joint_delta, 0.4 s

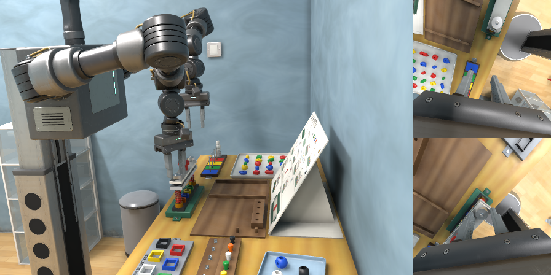R joints 103 13 -113 128 -67 -1 61, 382 -108 137, 0 0 -100, -63 -78 0, 36. L joints 119 30 -115 137 -65 9 -71, 384 204 217, 0 0 -100, -100 -9 0, 40. Torso joints 721. Base. Camera 687 -1191 502, -18 96 -23, 98 17 -6

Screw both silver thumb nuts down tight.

R562595521563484556472503 L500498501500500501502500 B500500500
